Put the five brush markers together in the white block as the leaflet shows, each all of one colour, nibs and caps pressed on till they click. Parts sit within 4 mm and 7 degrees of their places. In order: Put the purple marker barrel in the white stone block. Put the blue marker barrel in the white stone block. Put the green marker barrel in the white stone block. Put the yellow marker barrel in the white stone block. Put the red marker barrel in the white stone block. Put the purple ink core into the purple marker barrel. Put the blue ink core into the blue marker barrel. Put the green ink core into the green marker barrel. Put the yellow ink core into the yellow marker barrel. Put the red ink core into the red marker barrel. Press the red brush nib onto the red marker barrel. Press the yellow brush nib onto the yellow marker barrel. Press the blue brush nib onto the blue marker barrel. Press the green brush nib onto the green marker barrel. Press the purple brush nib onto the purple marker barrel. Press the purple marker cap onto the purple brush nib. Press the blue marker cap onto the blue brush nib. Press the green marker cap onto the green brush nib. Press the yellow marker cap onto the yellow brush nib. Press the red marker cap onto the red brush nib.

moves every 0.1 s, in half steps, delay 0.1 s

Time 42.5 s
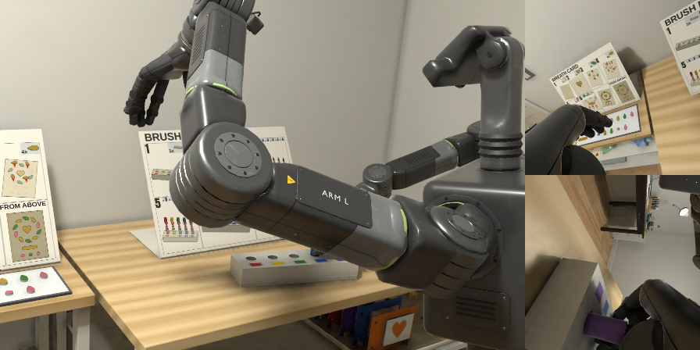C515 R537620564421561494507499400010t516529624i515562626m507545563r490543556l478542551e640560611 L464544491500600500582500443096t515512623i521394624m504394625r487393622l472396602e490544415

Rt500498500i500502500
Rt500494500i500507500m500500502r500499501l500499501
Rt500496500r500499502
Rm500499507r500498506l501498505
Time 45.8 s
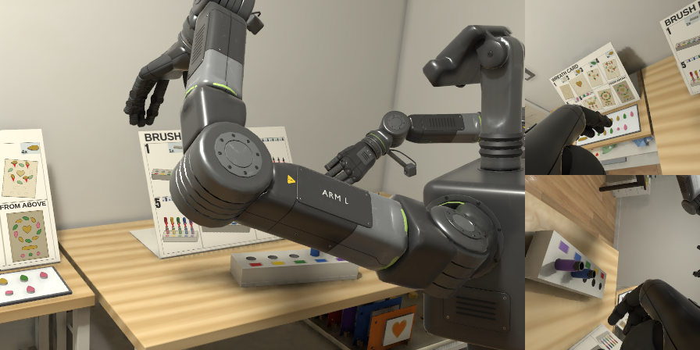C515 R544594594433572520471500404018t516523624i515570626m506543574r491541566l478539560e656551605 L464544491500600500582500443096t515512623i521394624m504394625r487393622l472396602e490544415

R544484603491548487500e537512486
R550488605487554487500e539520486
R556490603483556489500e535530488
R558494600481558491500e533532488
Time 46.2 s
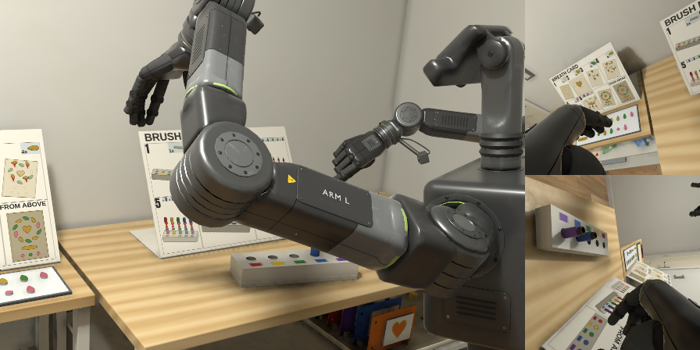C515 R554592616450579535439496421018t516523624i515570626m506543574r491541566l478539560e664555603 L464544491500600500582500443096t515512623i521394624m504394625r487393622l472396602e490543415

R559498596476558493500e527536490
R557504591472560494500e521540491
R555510585470562494500e512546497
R549514579468560496500e506546498
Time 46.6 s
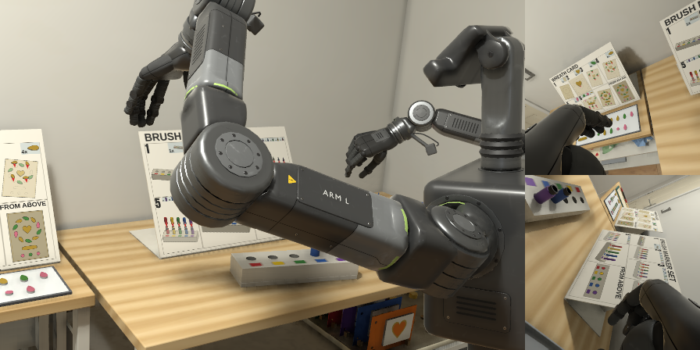C515 R567593637469588535412487455018t516523624i515570626m506543574r490541566l478539560e670563601 L464544491500600500582500443096t515512623i521394624m504394625r487393622l472396602e490544415

R544520571468558498500e500546500
R534522562468558498500e492546506 Le496504504
R525522558468556500500e481544509
R515520553466558500500e475540511
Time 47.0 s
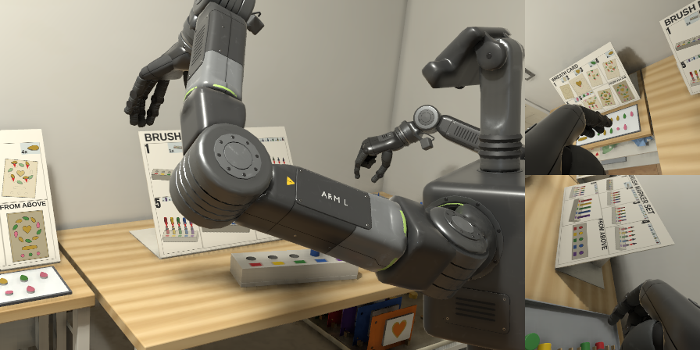C515 R575597650482596524402483497018t516523624i515570626m506543574r491541566l478539560e670573601 L465543491500600500582500443096t515512623i521394624m504394625r487393622l472396602e490544416

R509526547466556500500e471536512
R500518540470550500500e469528512
R494516536474546500500e465524514
R488510531476544501500e461522514
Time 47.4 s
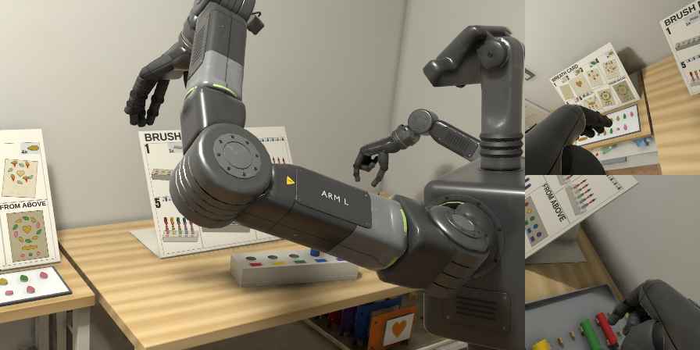C515 R577603660488599505409487539018t516523624i515570626m506543574r491541566l478539560e664581603 L465544491500600500582500443096t515512623i521394624m504394625r487393622l472396602e490544416

R484506527480542501500e461516514
R483502525482538503500e465510512
R483498521484534501500e465504512
R483494519488532501500e469502510
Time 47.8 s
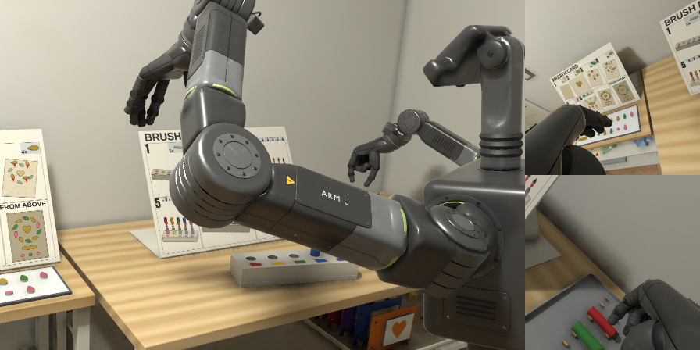C515 R574605666486599493424494565018t516523624i515570626m506543574r491541566l478539560e656584606 L464544491500600500582500443096t515512623i521394624m504394625r487393622l472396602e490544415

R481492515492528502500e469500510
R485492513492524502500e473500508
R487490509494520500500e478496507
R490492507496516500500
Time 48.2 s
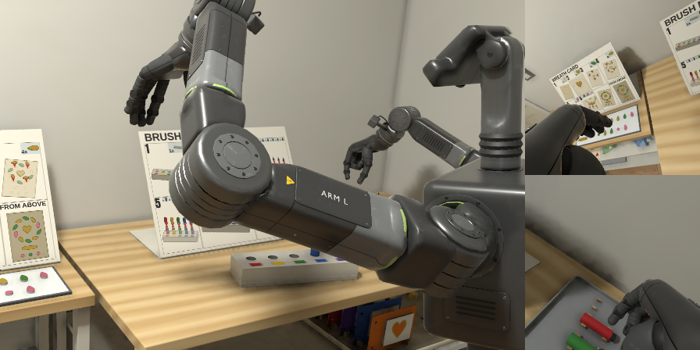C515 R570604669484598489438499579018t516523624i515570626m506543574r491541566l478539560e650584608 L464544491500600500582500443096t515512623i521394624m504394625r487393622l472396602e490544415

R492492504498510500500
hold
R500496500500502500500
hold
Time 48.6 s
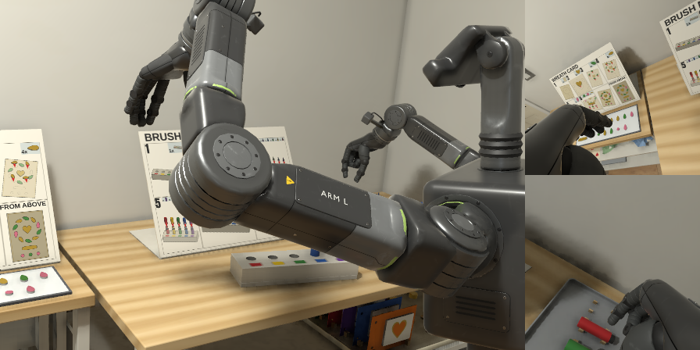C515 R569603670483598488444500583018t516523624i515570626m506543574r491541566l478539560e647584609 L465544491500600500582500443096t515512623i521394624m504394625r487393622l472396602e490544415

R500496498
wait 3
R500516496
R500540496
R500564498
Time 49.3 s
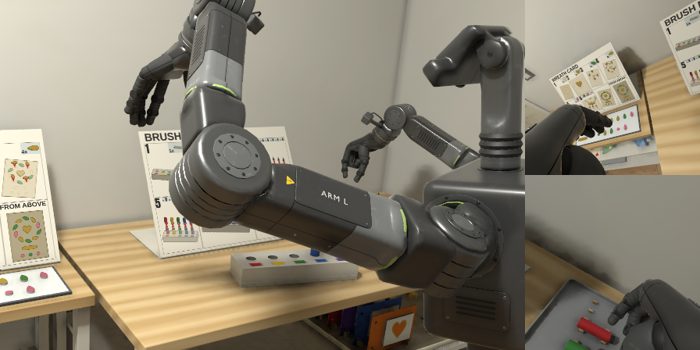C515 R568604670483598488444500583018t516523624i515570626m506543574r491541566l478539560e647584609 L464544491500600500582500443096t515512623i521394624m504394625r487393622l472396602e490544415

R502576498
R502570498
R502550496
R500526496
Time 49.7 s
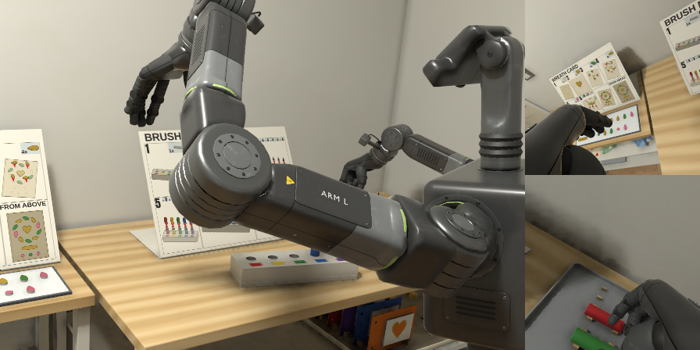C515 R568619670483598488444500583018t516523624i515570626m506543574r491541566l478539560e650588607 L465544491500600500582500443096t515512623i521394624m504394625r487393622l472396602e490544415

hold
hold
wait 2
R502506500
R502518502
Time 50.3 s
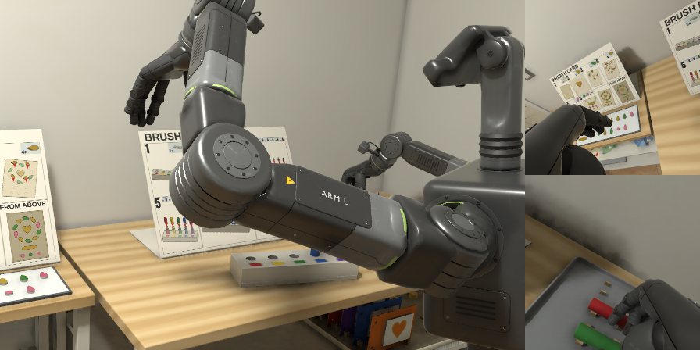C515 R568623670483598488444500583018t516523624i515570626m506543574r491541566l478539560e651589607 L465544491500600500582500443096t515512623i521394624m504394625r487393622l472396602e490544415

R502528500
R500528498t500503500i500496500
R500520498t500505500i500494500
R500510498i500494500
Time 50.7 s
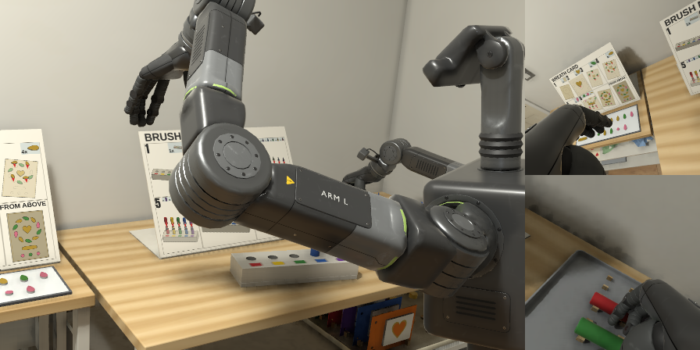C515 R569628671483598488444500583017t516524624i515569626m506543574r491541566l478539560e651591607 L465544491500600500582500443096t515512623i521394624m504394625r487393622l472396602e490544415

R500504498t499505500i500494500
Rt499504500i500494500
Rt499504500i500493500
Rt500503499i500495498
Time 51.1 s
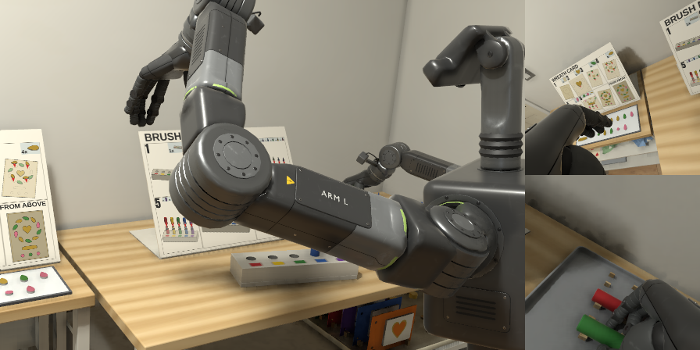C515 R569630671483598488444500583009t515529625i515563626m506543574r491541566l478539560e651591606 L465544491500600500582500443096t515512623i521394624m504394625r487393622l472396602e490544415

Rt501510497i502489496m500500498r500500498l501500498
Rt502518494i503483493m500500497r500500497
Rt502519494i503482493m500500497l501500497
R500492496t502519494i503482493m500500497r499500497
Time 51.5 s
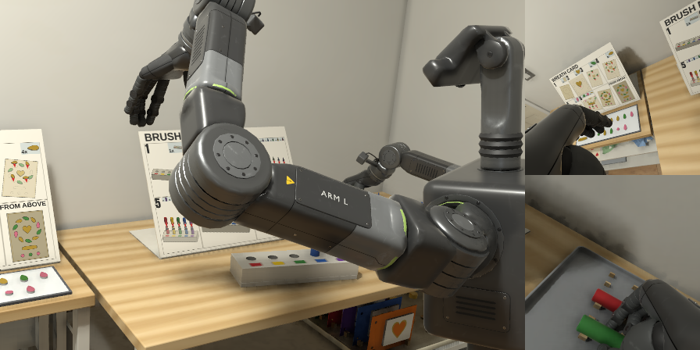C515 R569630671483598488444500583007t515530624i516560625m506543573r491541565l479539558e651591606 L464544491500600500582500443096t515512623i521394624m504394625r487393622l472396602e490544415

R500484496m500500497r499500497l501500497e504488502
R495472486506496500500m500500497r500500497e510484501
R488458469514492497500m500500497r500500497l500500498
R477458449520486493500m500500497r500501497l500500498
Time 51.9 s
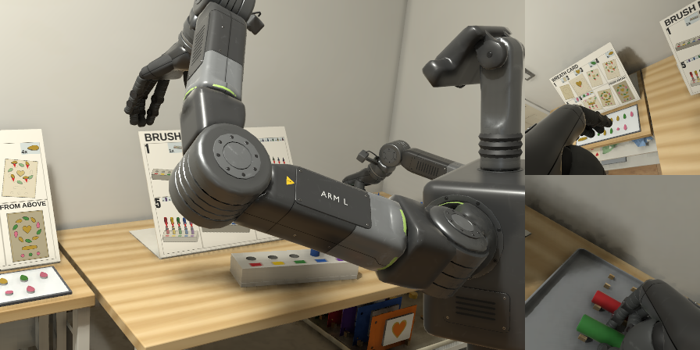C515 R568628670483598489443499582006t515531624i516560625m506544569r490540561l479539555e652590607 L464544491500600500582500443096t515512623i521394624m504394625r487393622l472396602e490544415

R470466432527482492500
R464474424531480490500m500500497r500501497l500501498
R463478420531480490500
R463480420531480490500
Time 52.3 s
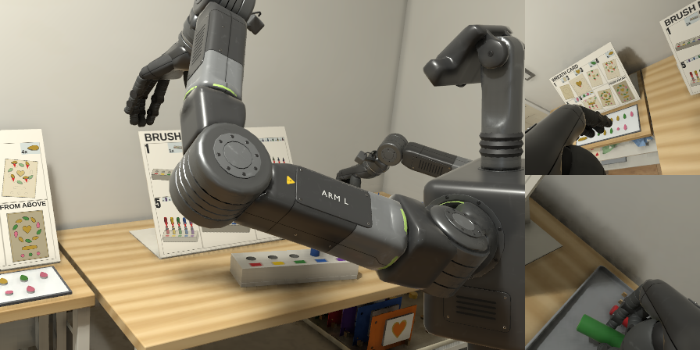C515 R562621658490599506433488574006t515531624i516560625m507544566r490541558l479540553e655587606 L465544491500600500582500443096t515512623i521394624m504394625r487393622l472396602e490544415

R465482418531480490500m500501498r500501499l500501499
R465482418531480490500
R465482418531480490500
R465484418531480490500
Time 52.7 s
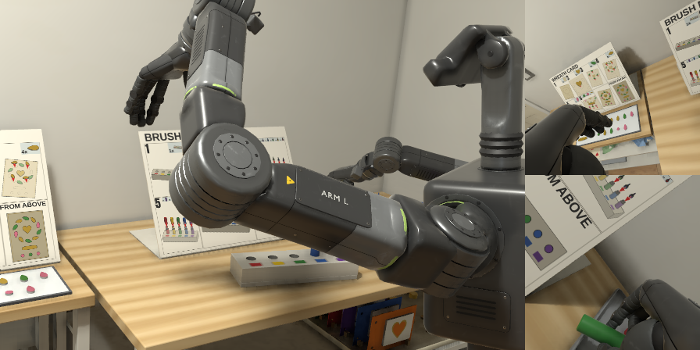C515 R555617642495596528422479559006t515531624i516560625m507545563r490542556l478541551e654588606 L464544491500600500582500443096t515512623i521394624m504394625r487393622l472396602e490544415

R465484418531480490500
R467484418531480490500
R467484418531480490500e450524505
R469486418531480490500e444524503
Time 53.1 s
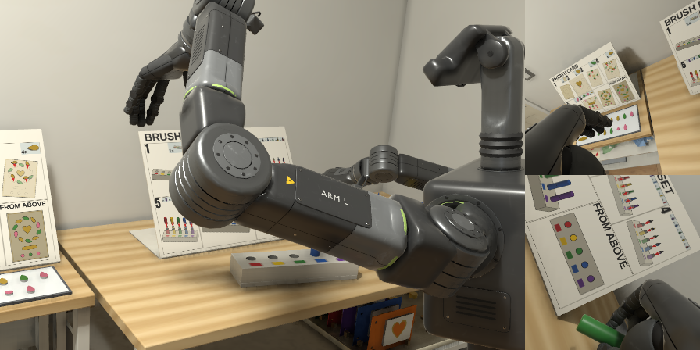C515 R547614626496588548413473542006t515531624i516560625m507545563r490542556l478541551e647594607 L464544491500600500582500443096t515512623i521394624m504394625r487393622l472396602e490544415

R469484420531480490500e440526500
R471484418531480490500e434526498
R473484418531480488500e430524496
R473484418531480488500e426524494
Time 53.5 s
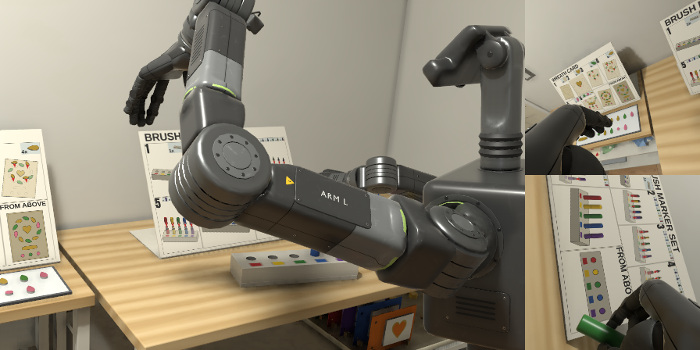C515 R541611610494575566406473523006t515531624i516560625m507545563r490542556l478541551e635599607 L464544491500600500582500443096t515512623i521394624m504394625r487393622l472396602e490544415

R473484418531482490500e424520490
R475486418531482490500
R475484420531480490500
R477486419531480490500
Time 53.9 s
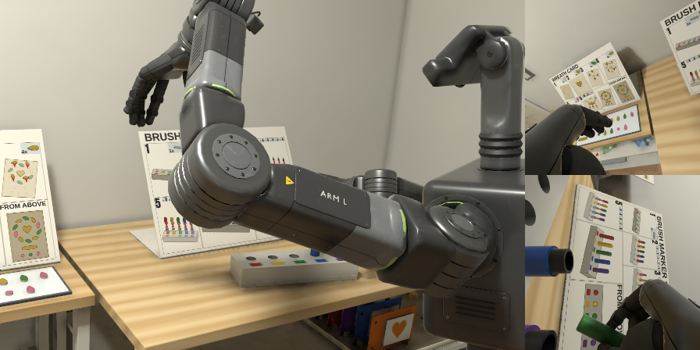C515 R534607593489559580403478504006t515531624i516560625m507545563r490542556l478541551e619603605 L464544491500600500582500443096t515512623i521394624m504394625r487393622l472396602e490544415

R479486421531480490500
R479486419531480490500e421500477
R481486419531480490500e421494475
R483490421529480490500e428494472
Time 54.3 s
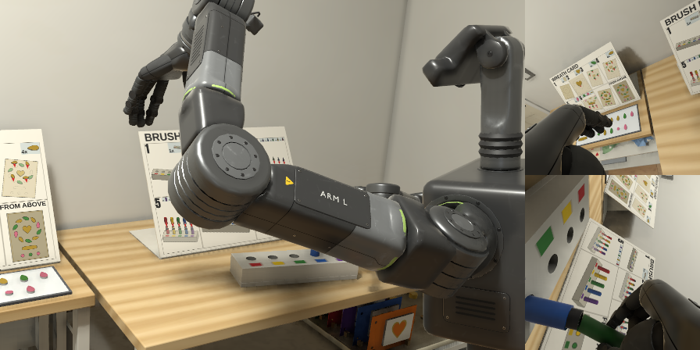C515 R529604577481541589402487485006t515531624i516560625m507545563r490542556l478541551e603605600 L464544491500600500582500443096t515512623i521394624m504394625r487393622l472396602e490544415

R486498427527482490500
R491506441523486491500
R496512466514492495500
R499510484506496498500
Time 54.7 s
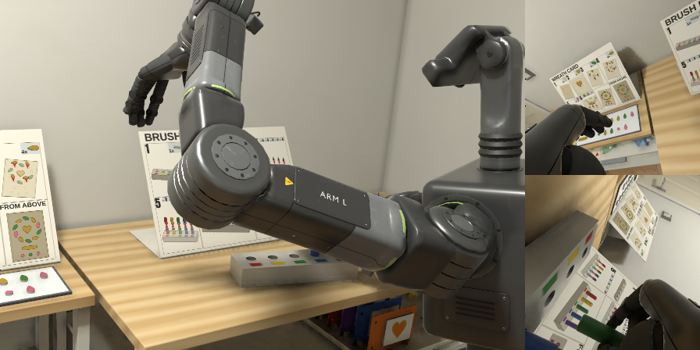C515 R525603561471524593404498471006t515531624i516560625m507545563r490542556l478541551e589605594 L464544490500600500582500443096t515512623i521394624m504394625r487393622l472396602e490544415

R502506496502498500500
hold
R502498500
hold
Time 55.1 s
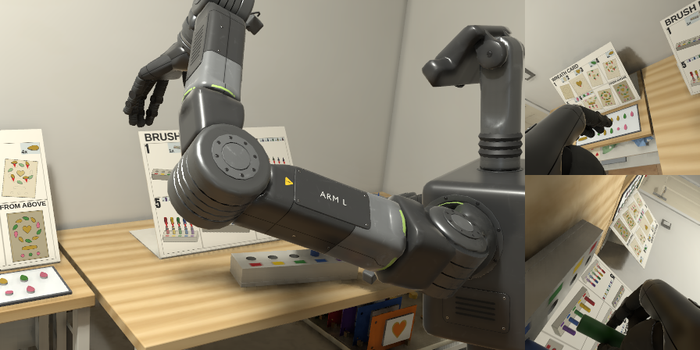C515 R525604559469521593405500469006t515531624i516560625m507545563r490542556l478541551e588605593 L464544491500600500582500443096t515512623i521394624m504394625r487393622l472396602e490544415

hold
Re491472510
Re483448515
Re479438515
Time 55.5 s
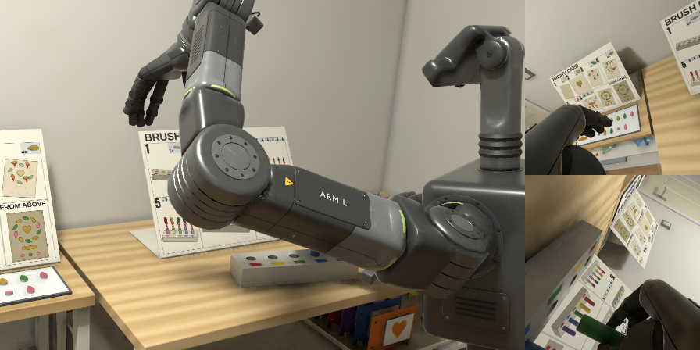C515 R524604559469522593405500469006t515531624i516560625m507545563r490542556l478541551e587603594 L464544491500600500582500443096t515512623i521394624m504394625r487393622l472396602e490544415

Re479438513
Re479440509
hold
Re496482502
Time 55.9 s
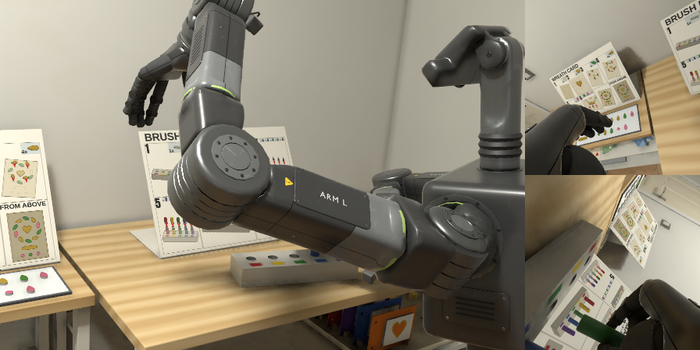C515 R524604559469521593405500469006t515531624i516560625m507545563r490542556l478541551e583591596 L464544491500600500582500443096t515512623i521394624m504394625r487393622l472396602e490544415

hold
hold
hold
hold
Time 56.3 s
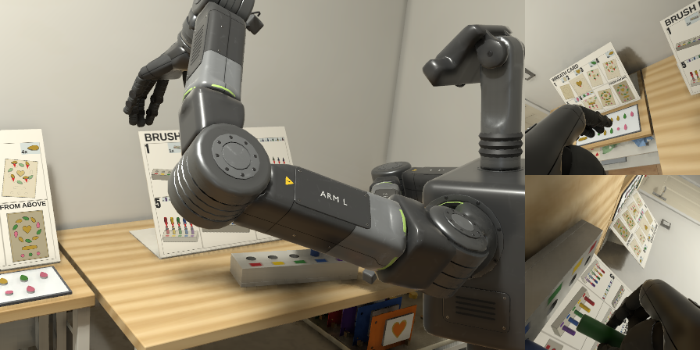C515 R525604559469522593405500469006t515531624i516560625m507545563r490542556l478541551e583588596 L464544491500600500582500443096t515512623i521394624m504394625r487393622l472396602e490544415

R502502502
R502506502
R502508502
R502510502
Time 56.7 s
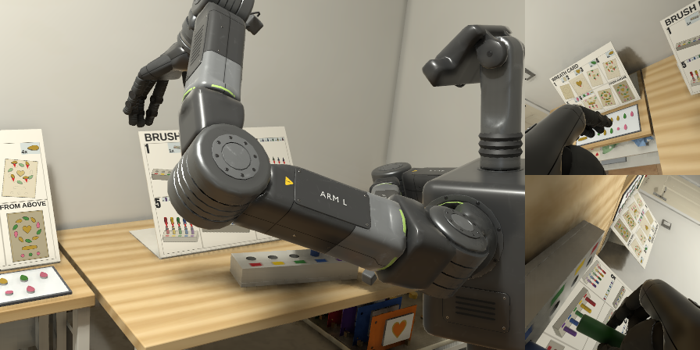C515 R524605559469522593405500469006t515531624i516560625m507545563r490542556l478541551e583589597 L464544491500600500582500443096t515512623i521394624m504394625r487393622l472396602e490544415

R504510502
R504510500
R502510500
R502510500
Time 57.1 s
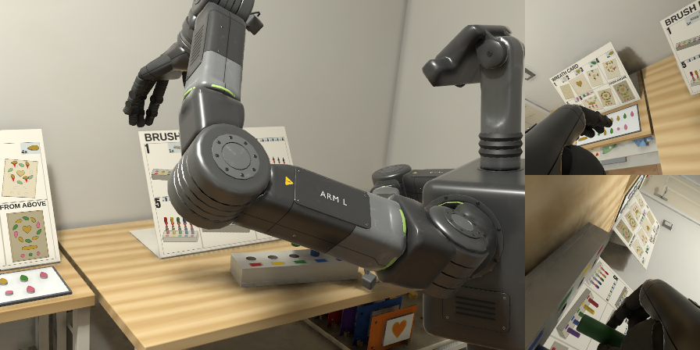C515 R524608560470522593405500469006t515531624i516560625m507545563r490542556l478541551e583590597 L464544491500600500582500443096t515512623i521394624m504394625r487393622l472396602e490544415

R502508500
R502508500t503519493i503483494r499501499l500501500
R502510500
R504510500
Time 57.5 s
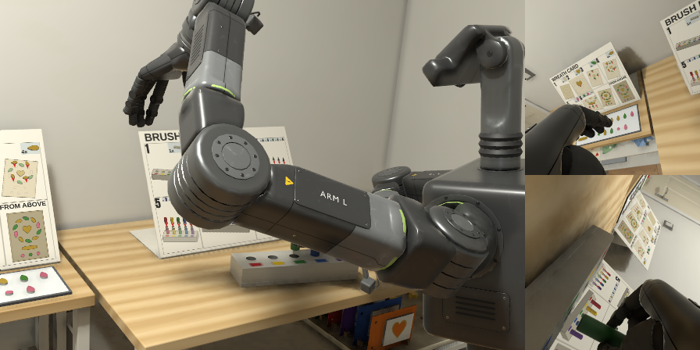C515 R524610560470522593405500469006t516532624i516560625m507545563r490543556l478542551e584591596 L464544491500600500582500443096t515512623i521394624m504394625r487393622l472396602e490544415

R504510500
R502510500t501517494
R502510500
R502508500
